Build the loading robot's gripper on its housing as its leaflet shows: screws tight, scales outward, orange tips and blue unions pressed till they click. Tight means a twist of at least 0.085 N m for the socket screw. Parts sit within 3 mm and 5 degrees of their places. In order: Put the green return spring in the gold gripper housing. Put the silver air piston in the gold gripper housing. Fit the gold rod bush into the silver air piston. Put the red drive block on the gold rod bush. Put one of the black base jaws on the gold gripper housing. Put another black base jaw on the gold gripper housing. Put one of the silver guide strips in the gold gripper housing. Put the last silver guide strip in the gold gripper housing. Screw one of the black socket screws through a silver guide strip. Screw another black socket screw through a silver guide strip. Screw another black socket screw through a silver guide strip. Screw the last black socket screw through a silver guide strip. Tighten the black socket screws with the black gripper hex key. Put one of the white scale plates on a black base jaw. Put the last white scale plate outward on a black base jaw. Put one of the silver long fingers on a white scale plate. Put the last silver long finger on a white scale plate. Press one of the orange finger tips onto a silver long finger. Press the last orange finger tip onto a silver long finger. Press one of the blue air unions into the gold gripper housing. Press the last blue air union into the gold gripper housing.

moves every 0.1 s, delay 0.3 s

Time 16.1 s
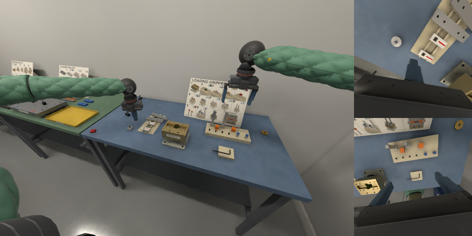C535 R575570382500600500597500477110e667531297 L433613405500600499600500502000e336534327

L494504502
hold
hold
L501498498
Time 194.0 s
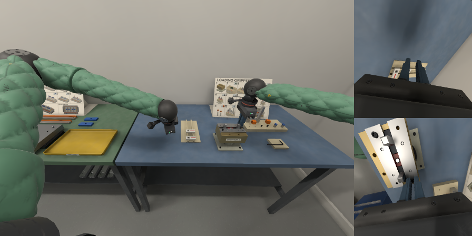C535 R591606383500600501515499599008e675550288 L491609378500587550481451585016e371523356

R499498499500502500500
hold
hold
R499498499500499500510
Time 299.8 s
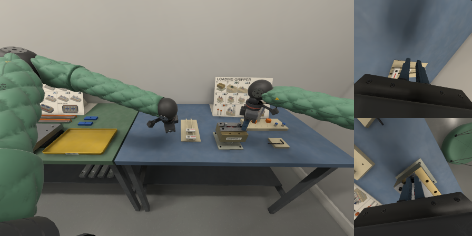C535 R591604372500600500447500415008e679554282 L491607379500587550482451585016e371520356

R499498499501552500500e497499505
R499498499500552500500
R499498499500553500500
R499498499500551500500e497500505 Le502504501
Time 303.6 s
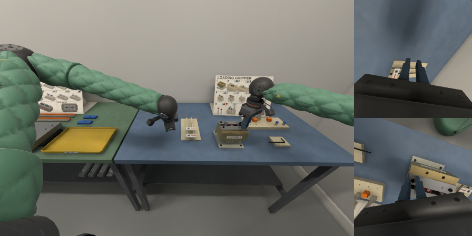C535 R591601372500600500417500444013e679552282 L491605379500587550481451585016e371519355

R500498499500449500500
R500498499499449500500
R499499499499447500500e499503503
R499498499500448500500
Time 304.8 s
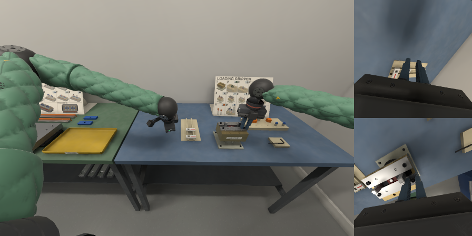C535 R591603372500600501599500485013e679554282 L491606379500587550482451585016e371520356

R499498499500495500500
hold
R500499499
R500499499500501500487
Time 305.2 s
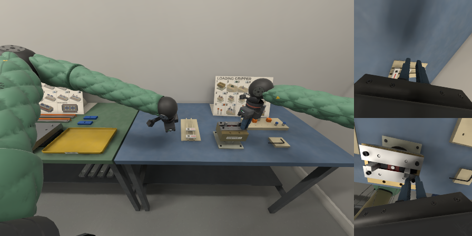C535 R591603372500600500592500540013e679554282 L491606379500587550481451585016e371520355

hold
hold
hold
hold
hold
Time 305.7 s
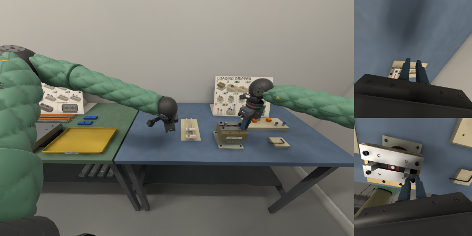C535 R591603372500600500592500540009e679554282 L491606379500587550481451585016e371520355

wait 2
R499498499500511500500
R499498499500533500500
R499498499500548500500e498500504
R499498499500552500500
R499498499501551500500
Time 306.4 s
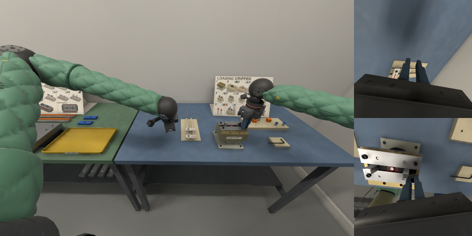C535 R591603372500600500596500527008e679554282 L491606379500587550482451585016e371520355

R499498499501552499500e498500504 Le502503501
R499498499500552500500
R499498499500551500500
R499498499500551500500e497499505
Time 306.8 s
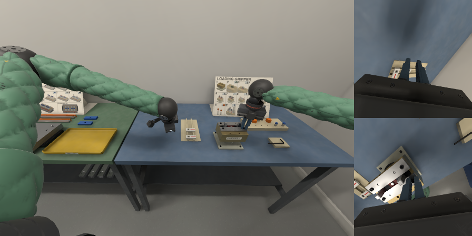C535 R591603372500600500587500450008e679555282 L491607379500587550482451585016e371520356

R499498499500553500500
R499498499500553500500
R499498499501552500500
R499498499501551500500e498498503
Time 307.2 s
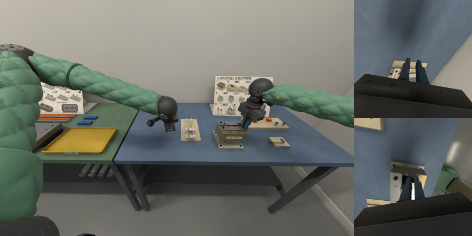C535 R591603372500600500525500403008e679553282 L491606379500587550481451585016e371519355

R499498499500551500500
R499498499500551500500
R499498499500552500500
R499498499500552500500e498500505
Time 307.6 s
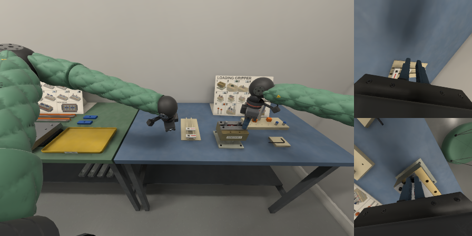C535 R591601372500600500448500415008e679551282 L491604379500587550481451585016e371518355

R499498499500551499500 Le503504505
R499498499500552499500
R499498499500552500500e498502504
R499498499501552500500
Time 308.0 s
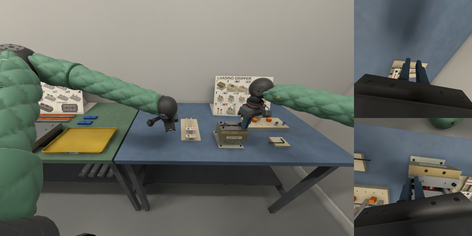C535 R591603372500600500403500478008e679553282 L491606379500587550482451585016e371520355

R499498499501551500500e498498503
R499498499500552500500
R499498499500551500500
R499498499500552500500
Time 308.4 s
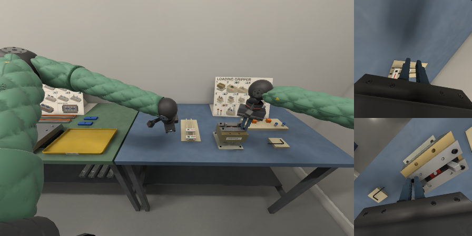C535 R591604372500600500416500554008e679553282 L491607379500587550482451585016e371521356

R499498499500553500500e498499504
R499498499500551500500
R499498499500552500500
R499498499500540500500
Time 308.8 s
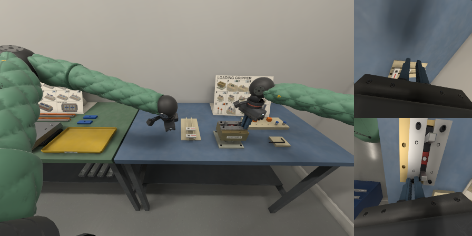C535 R591602372500600500480500598008e679550282 L491605379500587550481451585016e370520355

R499498499500519500500
hold
hold
R499498499500499500510
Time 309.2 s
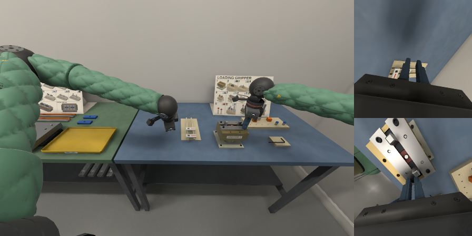C535 R591602372500600500544500590008e679550282 L491605379500587550481451585016e370520355

R499498499500500500505
R499498499500500500500
hold
hold
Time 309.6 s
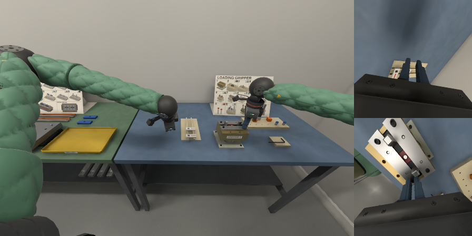C535 R591602372500600500545500589008e679550282 L491605379500587550482451585016e370520355

hold
R499499499500496500500
R499498499500478500500
R500498499500458500500
R500498499500450500500e498503504
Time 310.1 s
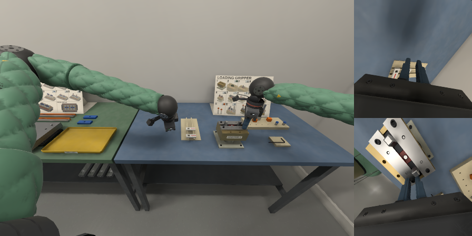C535 R591601372500600500545500589013e679550282 L491605379500587550481451585016e370520355

R499498499500448500500
R499498499500449500500
R500499499500449500500e497502505
R500499499500448500500
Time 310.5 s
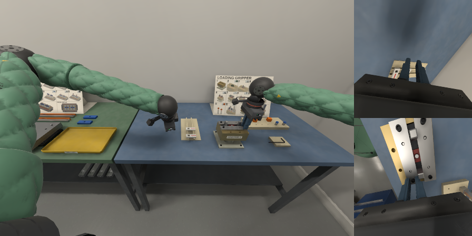C535 R591601372500600500493500600013e679551282 L491605379500587550481451585016e370520355

R499498499500447500500
R499499499500448500500
R500499499500448500500e497502505
R500498499500447500500
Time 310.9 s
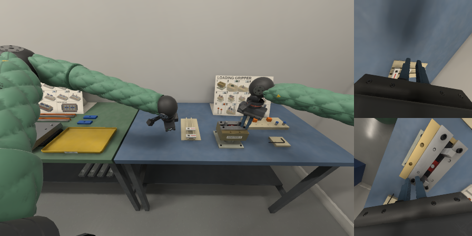C535 R591601372500600500424500565013e679551282 L491605379500587550481451585016e370520355

R499498499500448500500
R499499498500448500500e498504504
R499498499500448501500
R500498499500449501500
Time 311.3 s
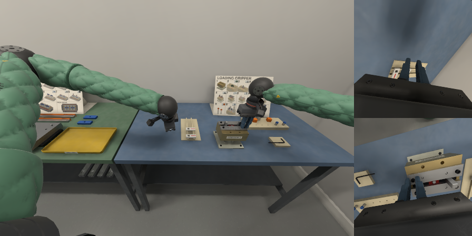C535 R591602372500600500400500491013e679552282 L491605379500587550481451585016e370520355

R500499499500448500500e498502504 Le502503501
R499499499500448500500
R499498499500448500500
R499498499500448500500e497502505
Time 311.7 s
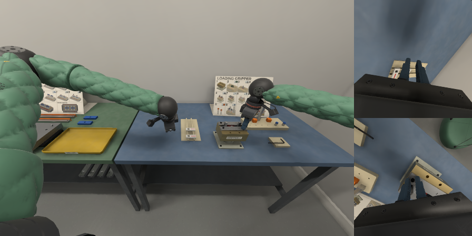C535 R591602372500600500437500422013e679554282 L491606379500587550482451585016e371520356

R499499499500448500500
R500498499500448500500
R500498499500448500500e497502505
R499499499500449500500
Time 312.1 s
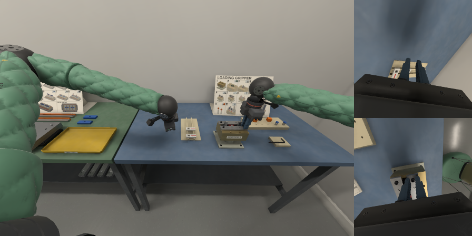C535 R591601372500600500512500401013e679553282 L491605379500587550481451585016e370519355

R499499499500447500500
R499499499500447500500
R499498499500448500500e497500504
R500499499500448500500
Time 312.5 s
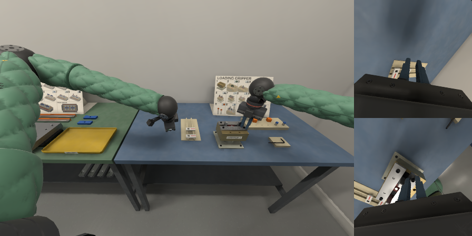C535 R591602372500600500579500439013e679554282 L491605379500587550481451585016e371520355

R500498499500452500500
R499498499500470500500
R499499499500490500500
hold
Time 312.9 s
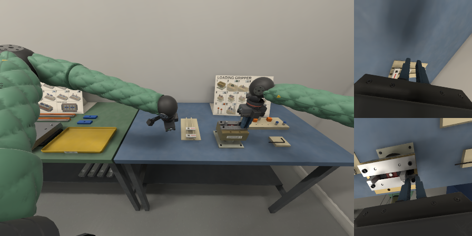C535 R591601372500600500599500514013e679553282 L491605379500587550481451585016e370519355

hold
R499498499500500499486
hold
hold
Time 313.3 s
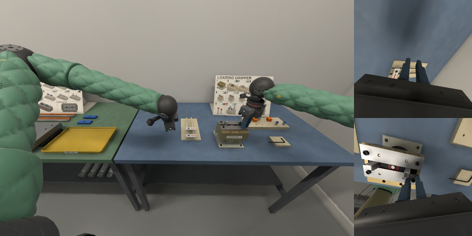C535 R591601372500600500592500540013e679554282 L491604379500587550481451585016e370519355

hold
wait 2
R499499499500504501500
R499499499500522501500
R499499499500542500500e497499505
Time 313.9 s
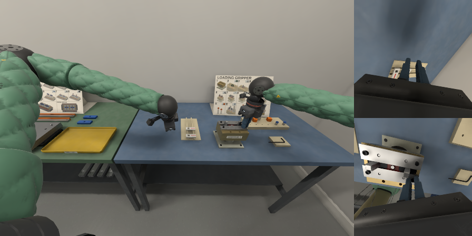C535 R591601372501600500592499540008e679554282 L491604379500587550482451585016e370519355

R499499499500551500500
R499499499501552500500
R499499499500552500500
R499499499500552500500e497499505 Le502502501
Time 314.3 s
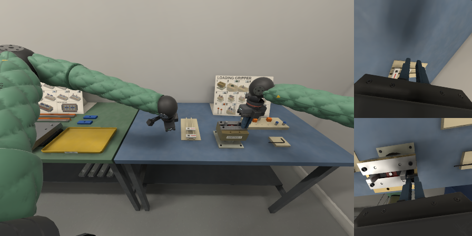C535 R591602372500600500600500498008e679554282 L491605379500587550481451585016e370520355

R499499499500551500500
R499499499500552500500
R499499499500553500500
R499499499500552500500e497499505
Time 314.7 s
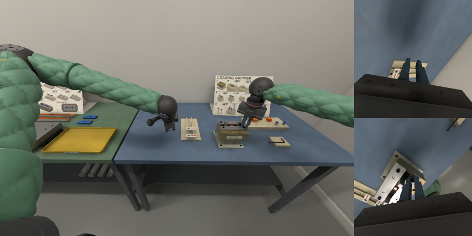C535 R591601372500600500569500427008e679553282 L491605379500587550481451585016e371519355

R499499499500552499500 Le502505503
R499499499500552499500
R499499499501551500500
R499499499501551500500e499499502
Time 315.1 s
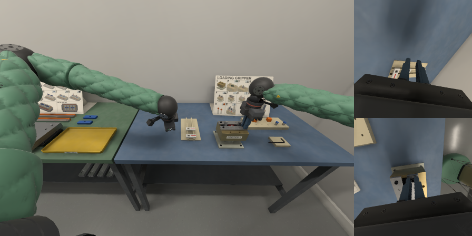C535 R591602372500600500495500400008e679553282 L491605379500587550482451585016e371519355

R499499499500553500500
R499499499500552500500
R499499499500552500500
R499499499500552500500e498499504
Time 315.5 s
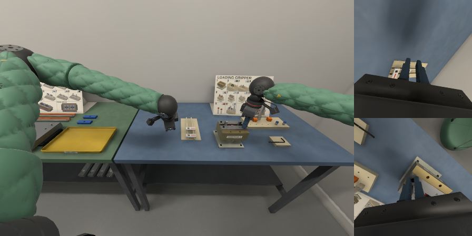C535 R591601372500600500425500434008e679551282 L491604379500587550481451585016e370519355

R499499499500553500500
R499499499500552500500
R499499499500551499500
R499499499500551499500e498500504
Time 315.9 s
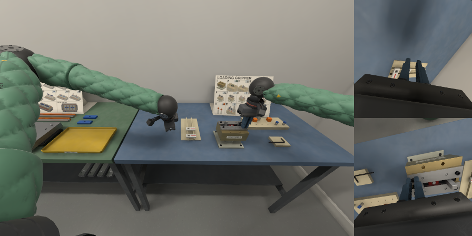C535 R591602372500600500400500508008e679553282 L491605379500587550481451585016e370520355

R499499499500552500500
R499499499500553500500
R499499499500553500500e497499505
R499499499501552500500
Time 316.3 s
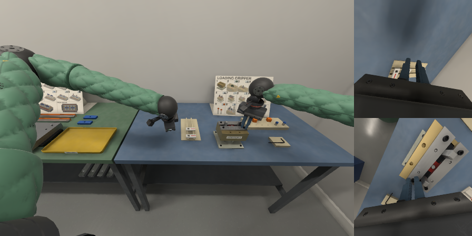C535 R591602372500600500435500576008e679551282 L491605379500587550481451585016e370520355

R499499499501552500500
R499499499500548500500e497501505
R499499499499530500500
hold
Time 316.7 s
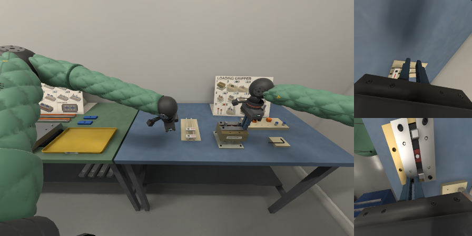C535 R591602372500600501510499599008e679551282 L491605379500587550481451585016e371520356

hold
hold
R500499499500500500510
R500499499500500500507
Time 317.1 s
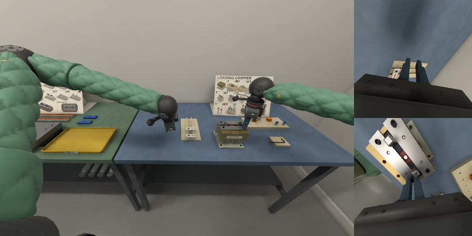C535 R591601372500600500545500590008e679550282 L491605379500587550481451585016e370520355

hold
hold
R499498499
hold
hold
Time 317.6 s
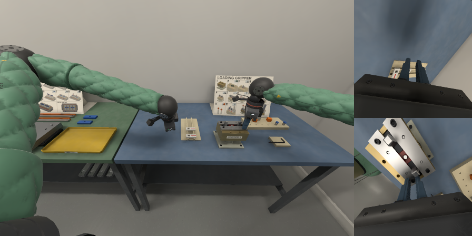C535 R591602372500600500545500590015e679550282 L491605379500587550481451585016e370520355

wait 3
R500492499 L503496495
R502485499 L509492489
R513480502500499500500 L522489485
R526479505500498500500 L536488484500501501500
R539482509500497500500 L547488485
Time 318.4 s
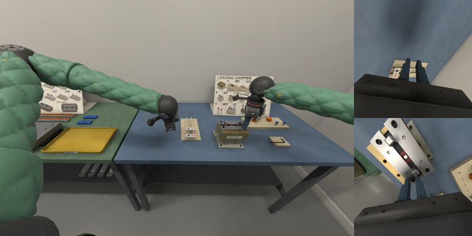C535 R591601372500600500545500590015e679550282 L491604378500587550481451585016e371519355

R547487511500496500500e507497486 L553489486500501501500
R549490511500495500500e506497487 L552491488500502501500
R549490512500495500500 L551492489e560490516
R548491512500495499500 L551493489500502500500
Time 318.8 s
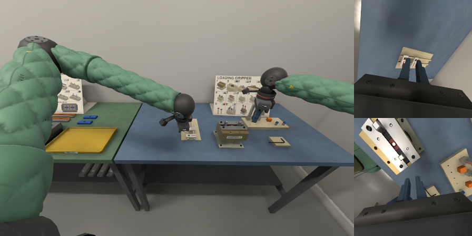C535 R604592376500600500541500591015e681548277 L509599371500587550483451585016e388514363

R549491512501495499500 L552493490500502501500
R548493512501494500500 L552495492500502501500
R549493512500494500500 L553496492500502500500
R549494512500494499500 L552497493500502500500
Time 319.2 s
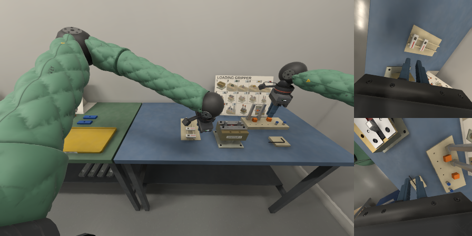C535 R624589381499600499535501594015e683546270 L529596367500587550486451586016e414508370

R549494512501494499500 L552496494500502501500e557502502
R548494512501494499500 L552497494500502501500e555503500
R548494512500493499500 L552499493501503500500e554507498
R548495512500493499500 L552500494501503500500
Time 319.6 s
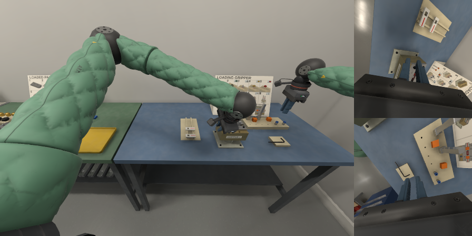C535 R648587387499600500525501597015e684547267 L556595363500587550489451586016e438508372

R549495513501494499500e495500512 L553500495500502500500
R548496512501495499500e494498514 L552502496500502501500
R548496512500495499500e492500519 L552503497
R548497512500495499500e490500523 L551505497500502500500
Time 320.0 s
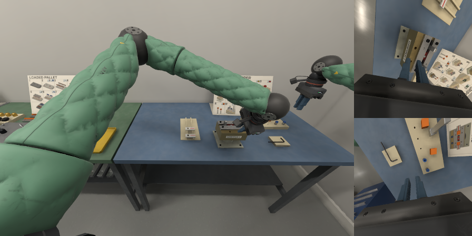C535 R671585392499600500515500599015e684546267 L579595361500587550493450586016e462508371

R547499513501495499500 L551507498500503500500
R544499512501496499500 L551510499
R539502510500497499500 L550512500501502500500e551522484
R527504507500498499500 L548518501e549525483
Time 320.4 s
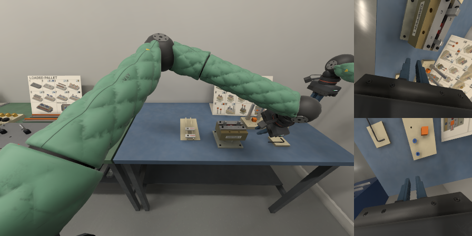C535 R693585398499600500507500600015e682545272 L603598360500587549496451587016e484512366

R513504503 L544522503501502500500e546530483
R504501501501499499500 L537528506e540534485
L526530508500501500500
L514526508500501500500
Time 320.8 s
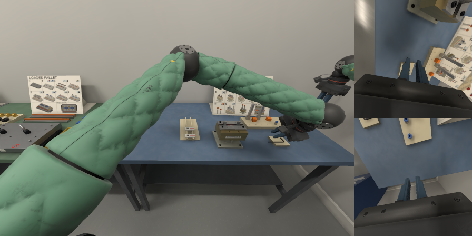C535 R708587402499600500503501600015e678545278 L625606360500587550499450587016e503520360

L504516506
L499507503
hold
R499498499
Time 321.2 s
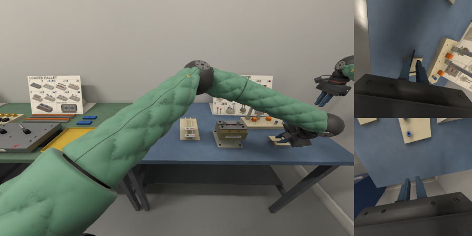C535 R709587402500600500502500600015e678545279 L635617362499587549501451587016e515530355

hold
hold
L498499500
L497498500
